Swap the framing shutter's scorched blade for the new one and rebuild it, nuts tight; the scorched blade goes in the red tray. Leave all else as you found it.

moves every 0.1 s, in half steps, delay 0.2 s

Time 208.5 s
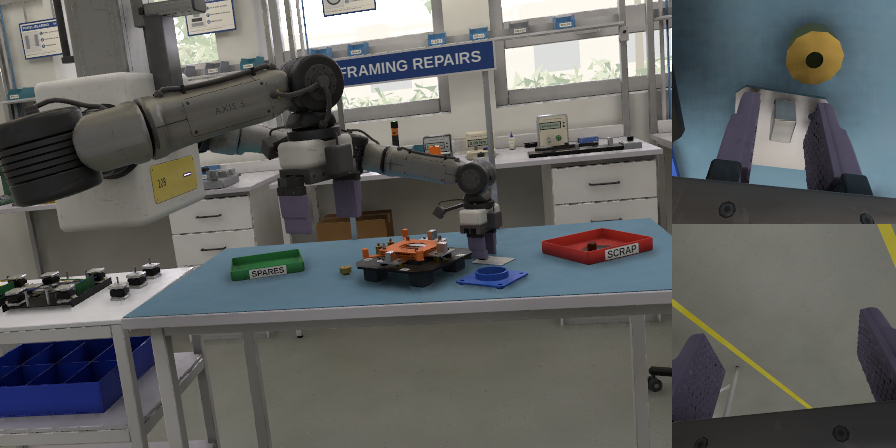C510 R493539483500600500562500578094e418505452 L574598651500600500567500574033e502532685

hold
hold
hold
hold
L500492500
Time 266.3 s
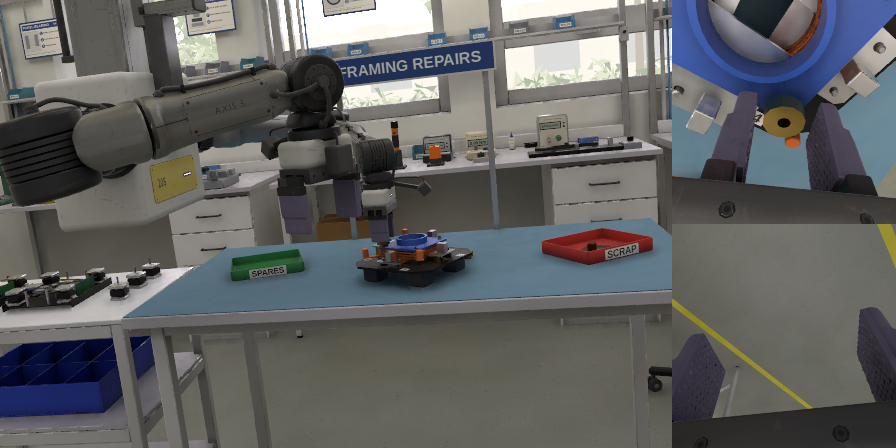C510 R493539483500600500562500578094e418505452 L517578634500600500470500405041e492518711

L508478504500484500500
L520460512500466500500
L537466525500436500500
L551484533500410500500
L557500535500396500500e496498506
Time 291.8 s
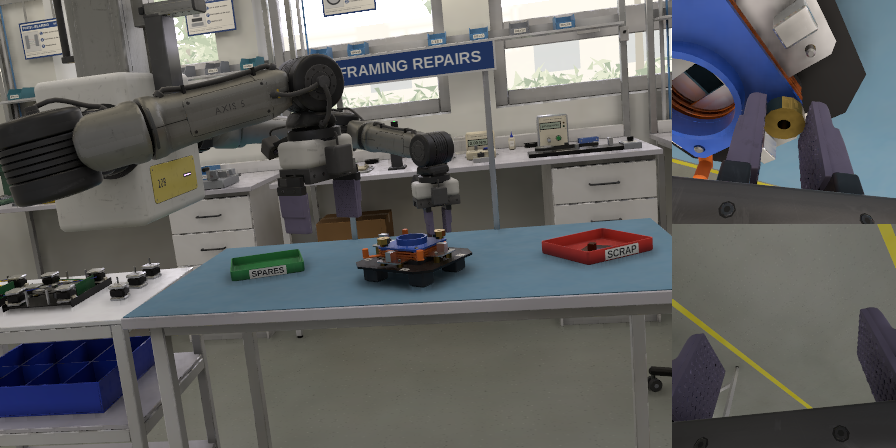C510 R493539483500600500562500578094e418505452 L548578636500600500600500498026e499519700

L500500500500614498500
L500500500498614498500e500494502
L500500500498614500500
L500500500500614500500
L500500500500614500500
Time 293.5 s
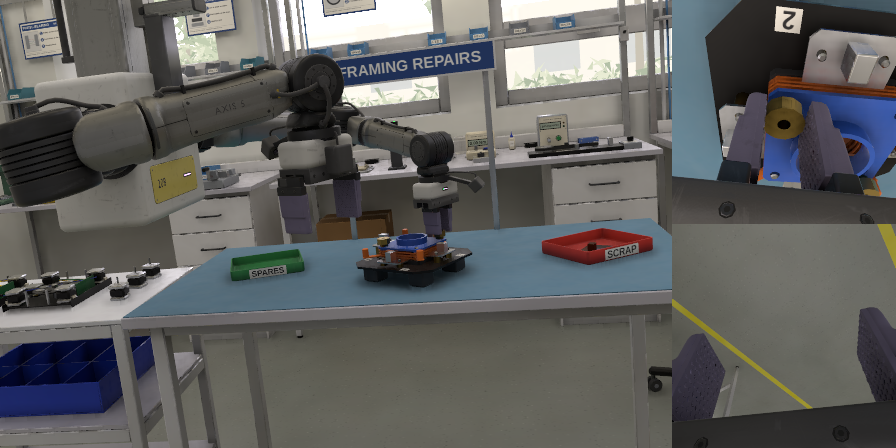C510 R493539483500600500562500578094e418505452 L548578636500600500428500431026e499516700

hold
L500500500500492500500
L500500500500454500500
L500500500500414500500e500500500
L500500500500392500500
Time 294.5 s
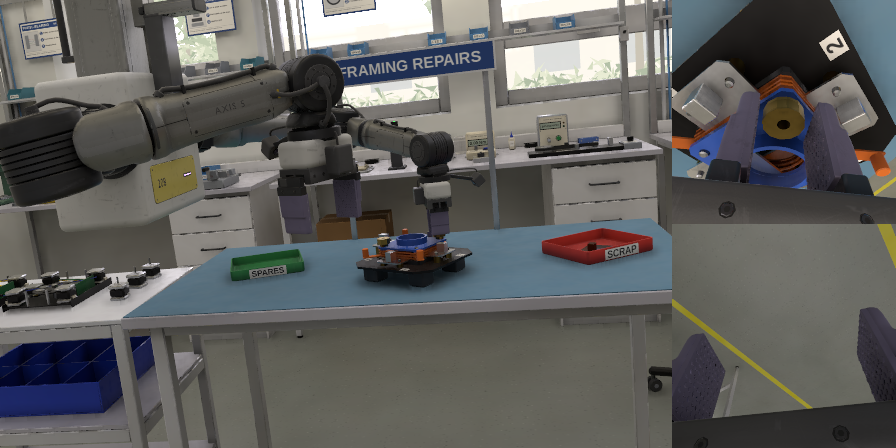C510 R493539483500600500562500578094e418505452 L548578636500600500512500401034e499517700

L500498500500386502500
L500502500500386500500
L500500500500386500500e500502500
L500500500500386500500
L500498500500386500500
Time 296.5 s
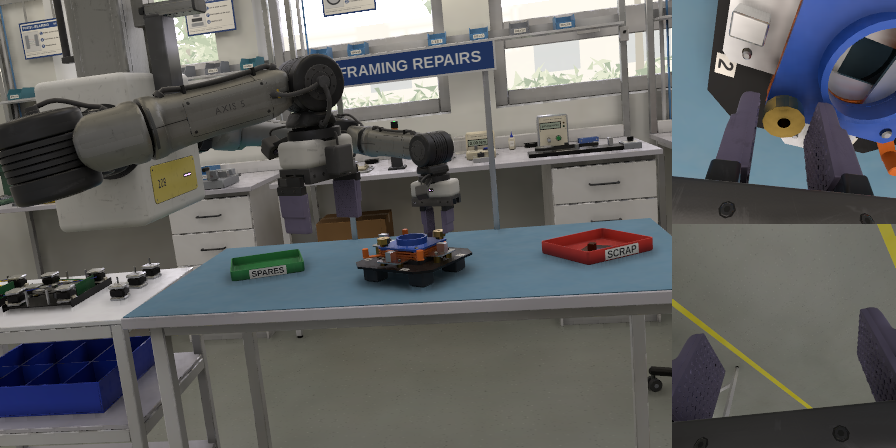C510 R493539483500600500562500578094e418505452 L548578636500600500411500546034e498524700

L500500500500432500500
L500500500500474500500
hold
hold
hold
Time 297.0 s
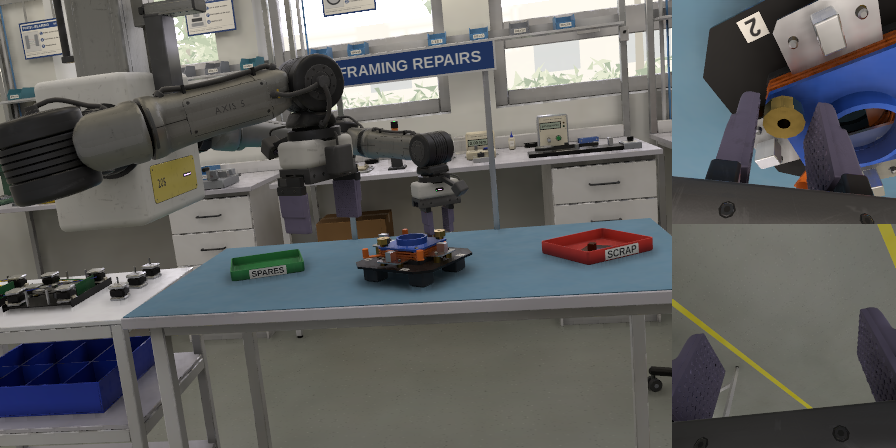C510 R493539483500600500562500578094e418505452 L548578636500600500403500476034e498525700

L500500502500500500466
hold
hold
hold
hold
hold
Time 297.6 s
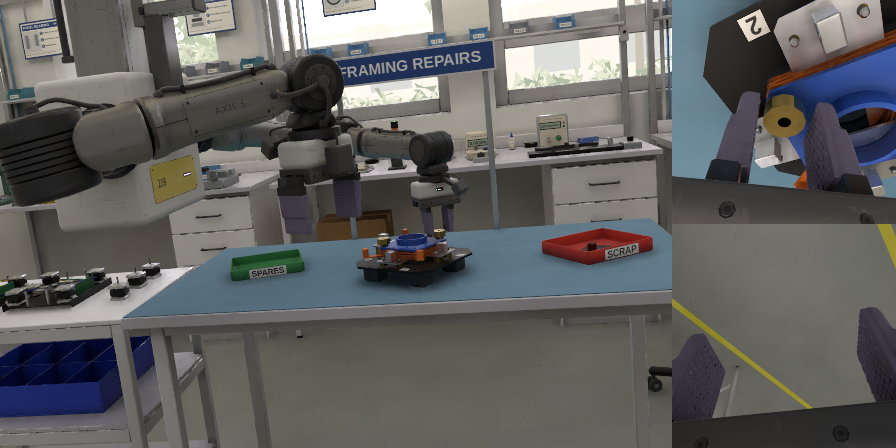C510 R493539483500600500562500578094e418505452 L548578636500600500403500476030e497525700

L500500500500508500500
L500500500500546500500
L500500500500588500500
L500500500500610500500e502486502
L500500500500612500500
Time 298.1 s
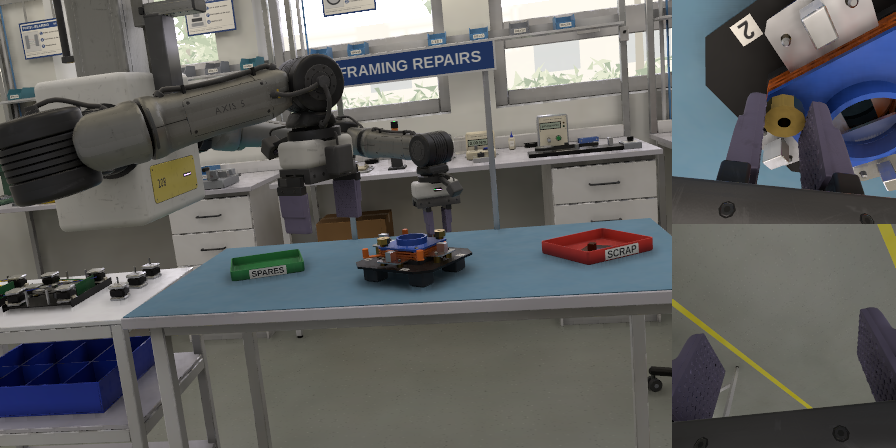C510 R493539483500600500562500578094e418505452 L548578636500600500400500498026e498525700

L500500500500614500500
L500500500500614500500
L500500500500614500500e502490500
L498500500500614500500
L498500500500614500500
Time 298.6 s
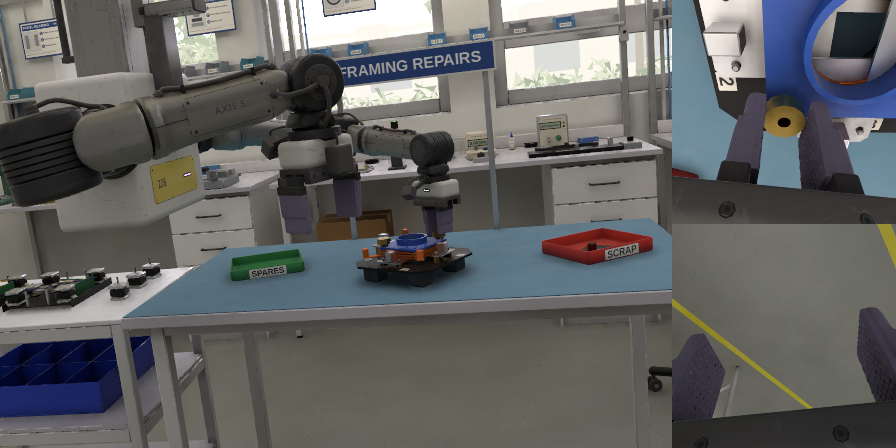C510 R493539483500600500562500578094e418505452 L549578636500600500446500584026e498523700

L498500500500614500500
L498500500500614500500e500490502
L498500500500614500500
L498500502500614500500
L498500502498614500500e502492500
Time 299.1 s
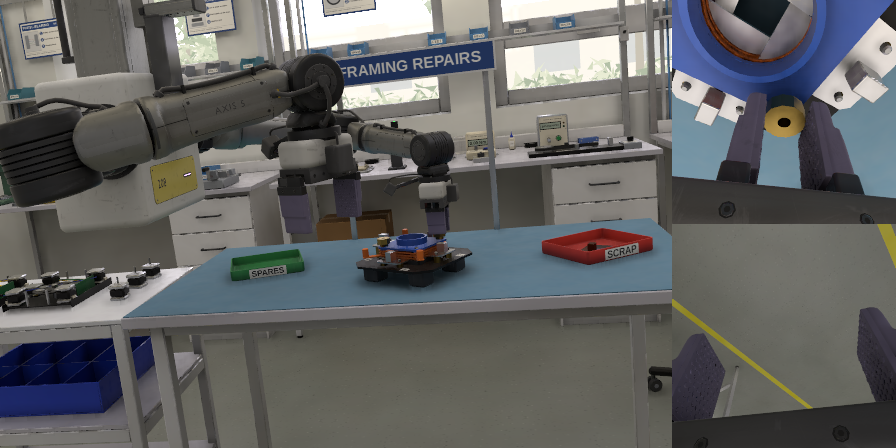C510 R493539483500600500562500578094e418505452 L549578636500600500544500590026e499521700

L498500502498614500500
L500500502500614500500
L500500502500614500500
L500500502500614500500e502494498
L500500502500614498500
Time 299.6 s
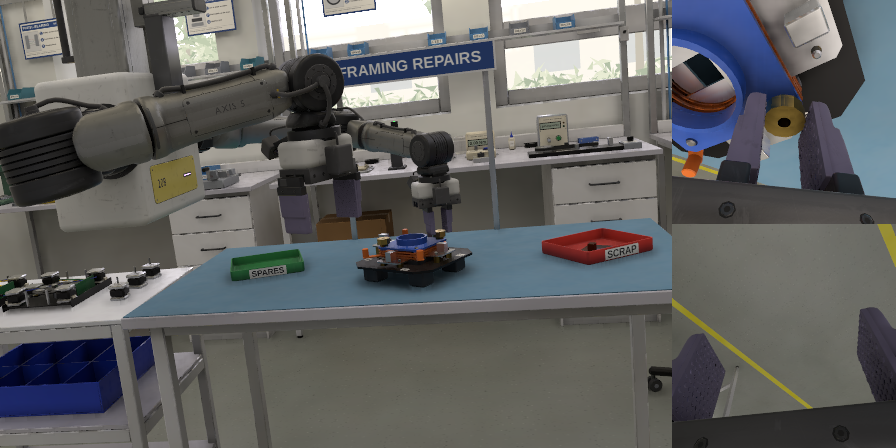C510 R493539483500600500562500578094e418505452 L548578636500600500600500509026e499519700

L500500502500614498500
L500500502500614498500e502492500
L500500502500614498500
L502500502500614498500
L502500502500614498500
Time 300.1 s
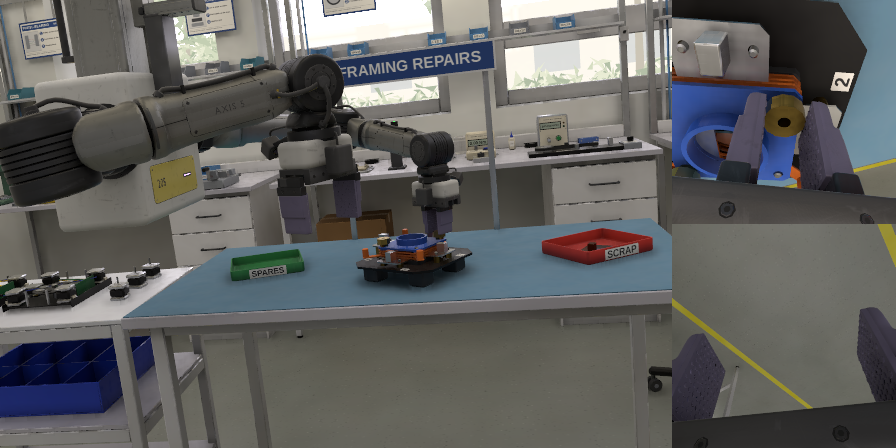C510 R493539483500600500562500578094e418505452 L548578636499600500559500419026e499518700

L502500502498614498500e500492502
L502500500498614498500
L502500500500614500500
L502500500500606500500
L502500500498568500500
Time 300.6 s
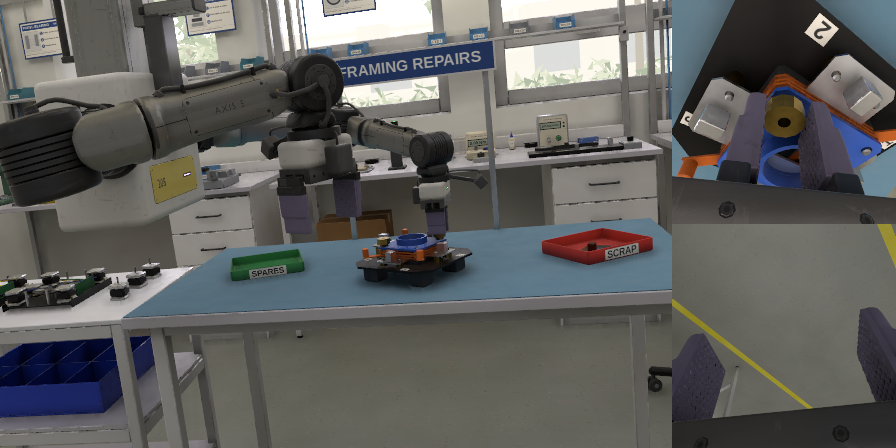C510 R493539483500600500562500578094e418505452 L548578636500600500461500408026e499517700

hold
L500500500500504500500
hold
L500500500500500500510
L500500500500500500508
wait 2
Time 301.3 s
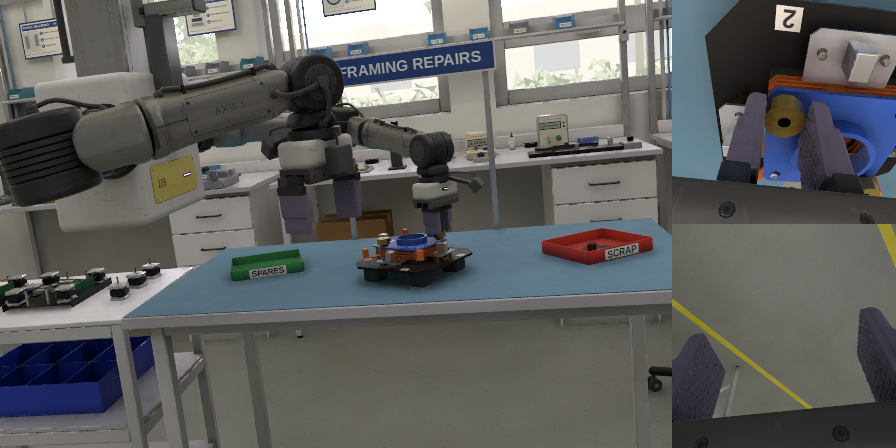C510 R493539483500600500562500578094e418505452 L548578636500600500428500431026e499517700

hold
hold
L500500500500492500500
L500500500500456500500e502494498
L500500500500418500500
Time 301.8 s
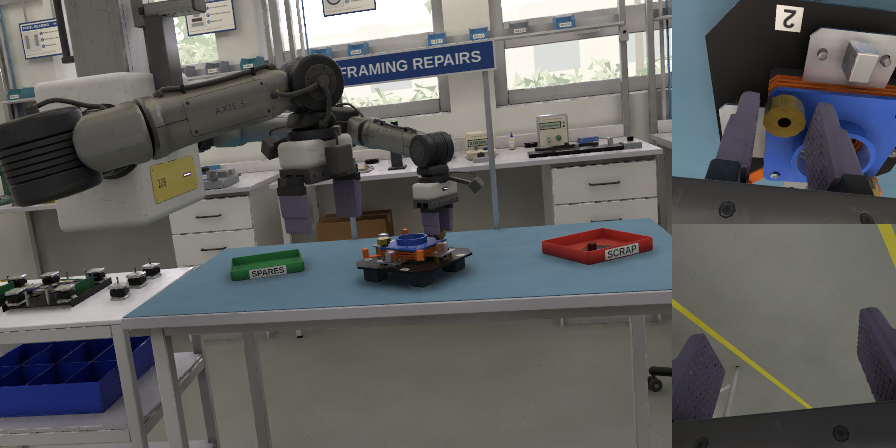C510 R493539483500600500562500578094e418505452 L548578636500600500428500430034e499517700

L502500498500396500500
L500500500500392500500
L500500500500392500500e500502500
L500500500500392500500
L500500500500390500500
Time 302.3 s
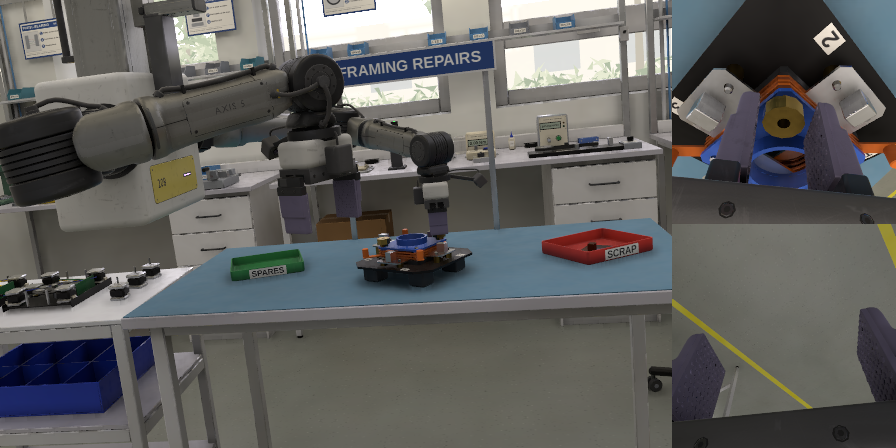C510 R493539483500600500562500578094e418505452 L548578636500600500498500400034e499517700

L500500500500390500500
L500502500500392502500e500500500
L500500500500392500500
L500498500500392500500
L500500500500392500500
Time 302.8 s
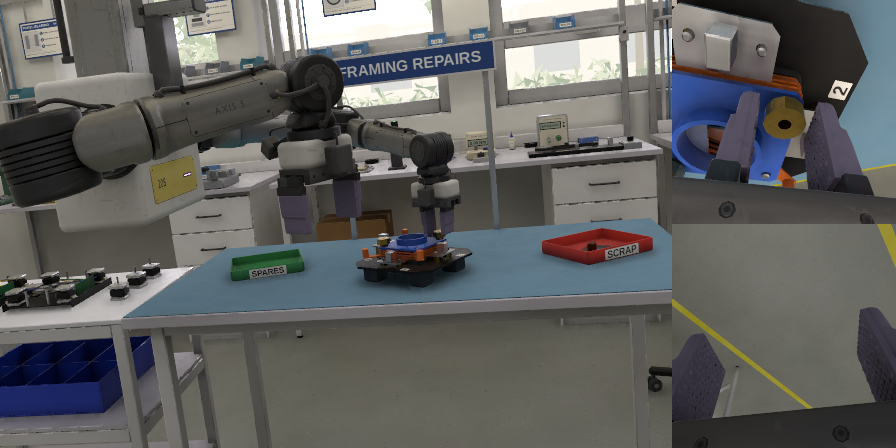C510 R493539483500600500562500578094e418505452 L548578636500600500583500443034e499518700

L500500500500392502500
L500500500500392502500e502500496
L500500500500392500500
L500500500500398500500
L498502500500436500500
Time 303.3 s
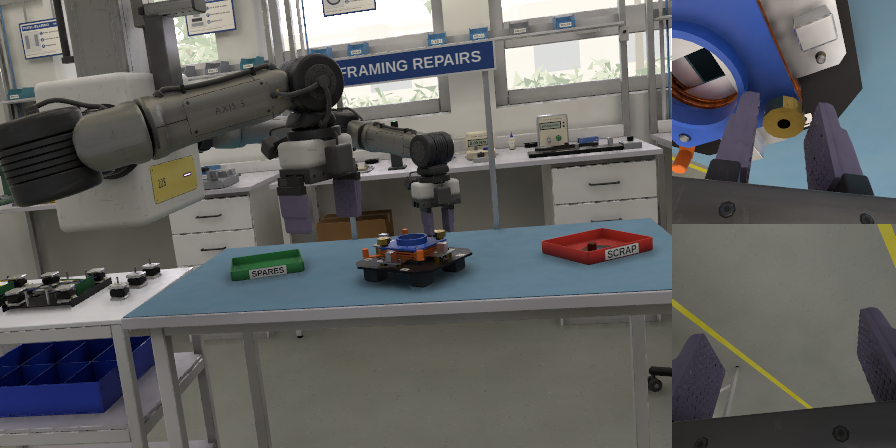C510 R493539483500600500562500578094e418505452 L548578636500600500593500537034e499520700

L500500500500476500500
hold
hold
hold
L500500500500500500466
hold
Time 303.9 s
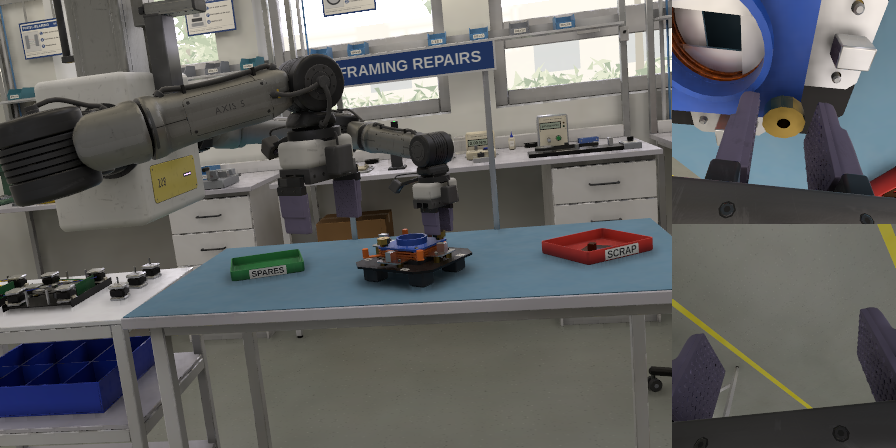C510 R493539483500600500562500578094e418505452 L548578636500600500572500569034e498520700

hold
hold
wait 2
L502500500500506500500
L502500500500540500500
L502500500500576500500
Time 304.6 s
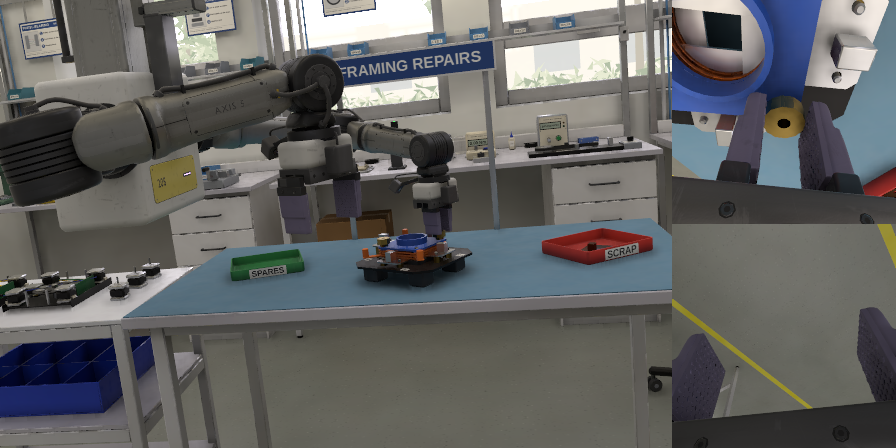C510 R493539483500600500562500578094e418505452 L548578636500600500572500569026e498520700

L502500500500594500500e502488500
L502500500500596500500
L502500500500598500500
L502500500500598500500
L502500500500598498500
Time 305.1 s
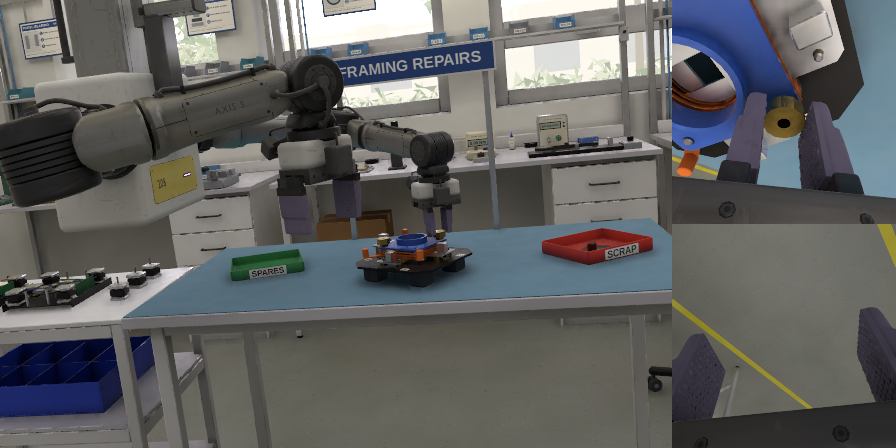C510 R492539483500600500562500578094e418505452 L548578636500600500599500514026e499519700

L502500500500598498500e500490502
L502500500500598498500
L502500500500598498500
L502500500498598498500
L502500500498594500500
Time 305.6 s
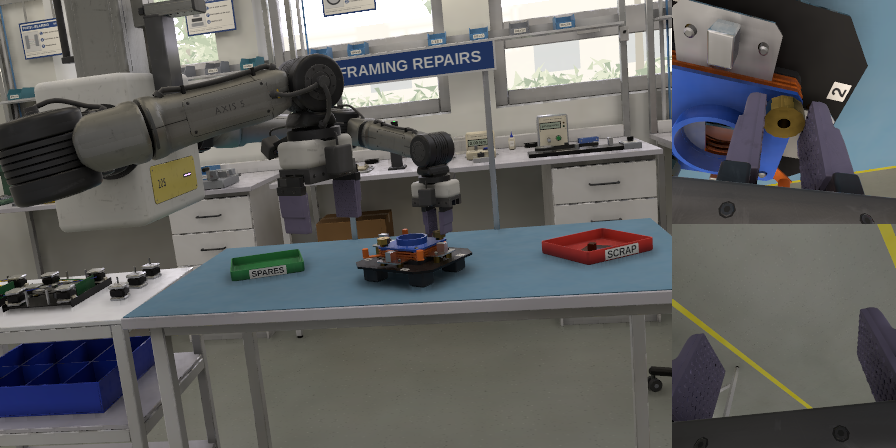C510 R493539483500600500562500578094e418505452 L548578636499600500573501432026e499518700

L502500500498582500500
L502500500500564498500e502492498
L500500500500538498500
hold
L500500500
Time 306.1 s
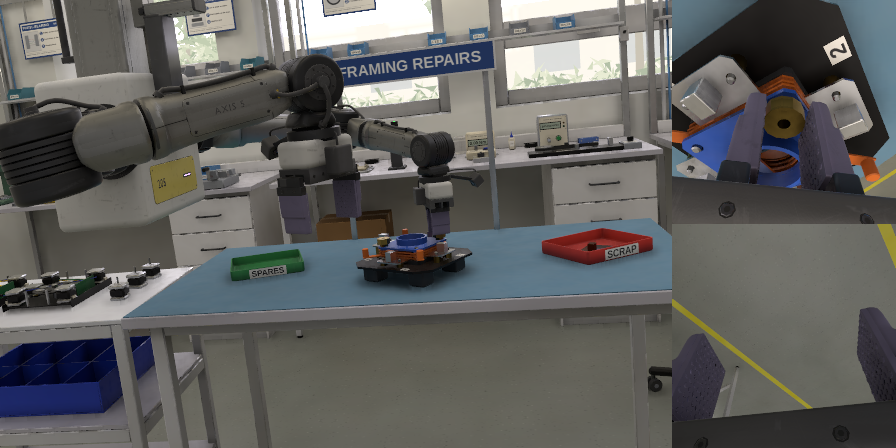C510 R493539483500600500562500578094e418505452 L548578636500600500507500400026e499517700

hold
L500500500500502500515
hold
hold
hold
hold
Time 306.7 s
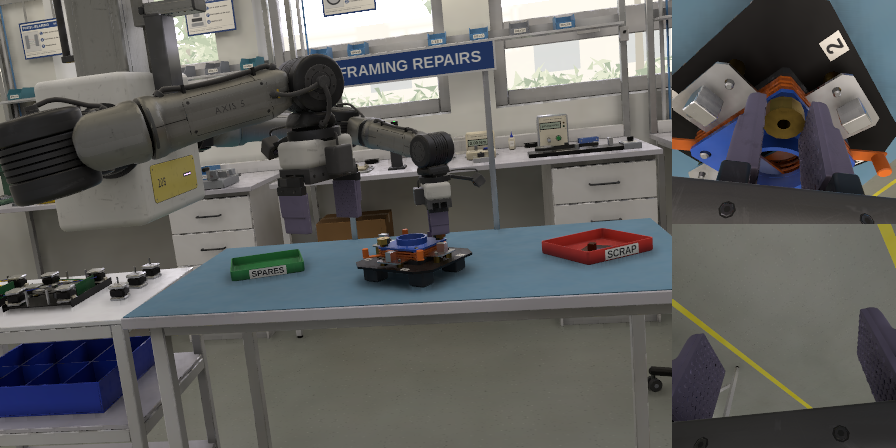C510 R493539483500600500562500578094e418505452 L549578636500600500501500400026e499517700

hold
L502494500500500500540
L508470502500500500540
L516440502500498500540
L534416503500494500535
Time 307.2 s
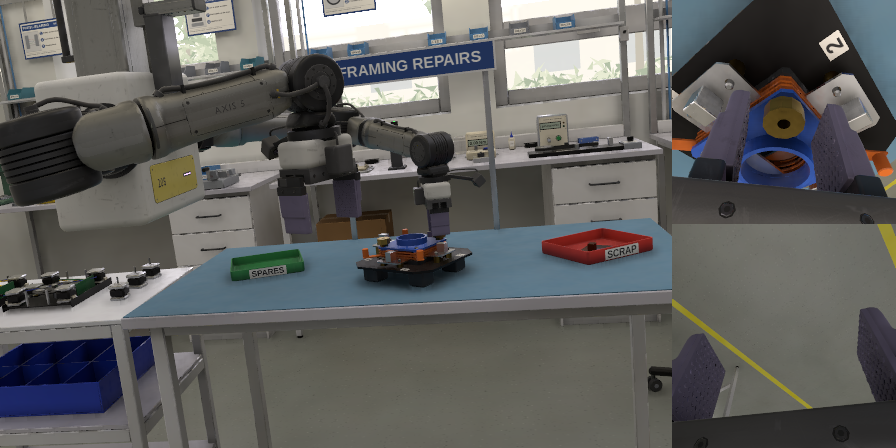C510 R493539483500600500562500578094e418505452 L549578636500600500500500400050e499517700

L546408505500490500500
L544422503500490500500
L534444505500494500500
L516472502
L506490500500498500500
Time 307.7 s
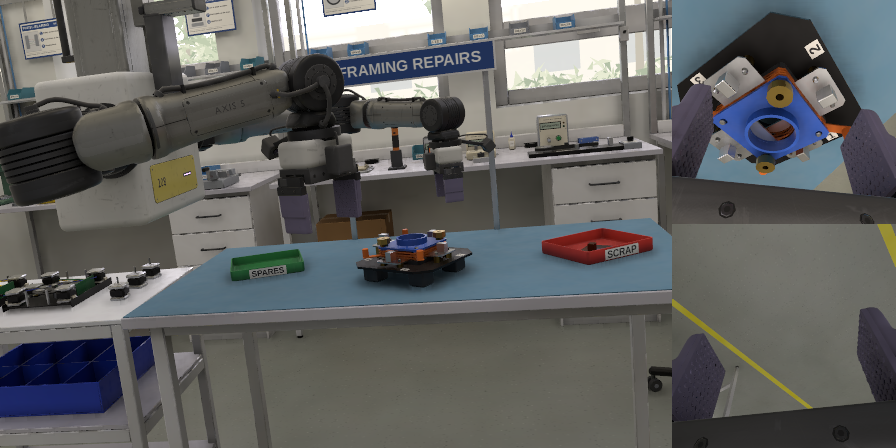C510 R493539483500600500562500578094e418505452 L557559637500600500506500400094e501509697

hold
hold
hold
hold
hold
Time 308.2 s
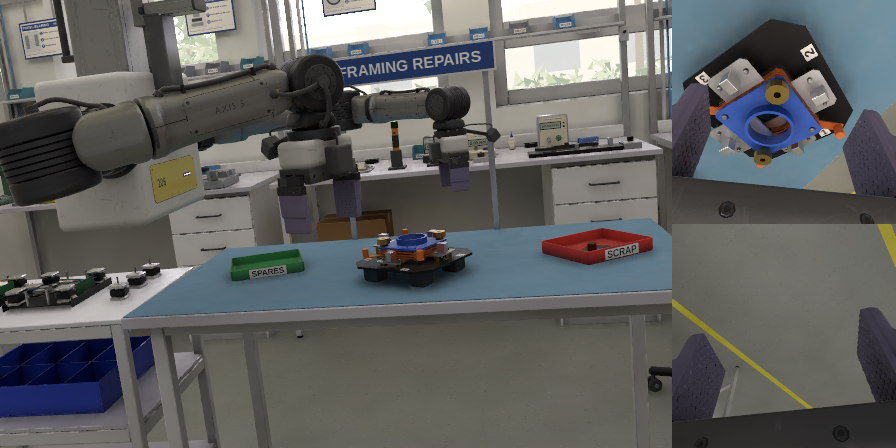C510 R493539483500600500562500578094e418505452 L559555637500600500508500400094e502507696

hold
hold
hold
hold
hold
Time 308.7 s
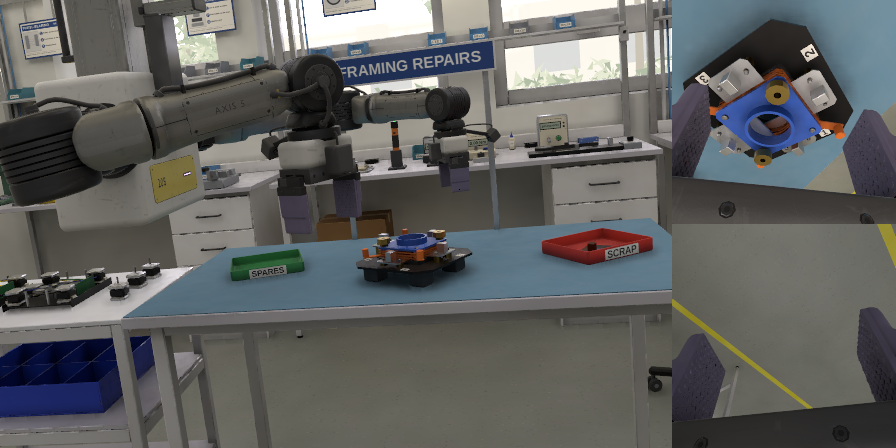C510 R493539483500600500562500578094e418505452 L559555637500600500508500400094e502507696

done
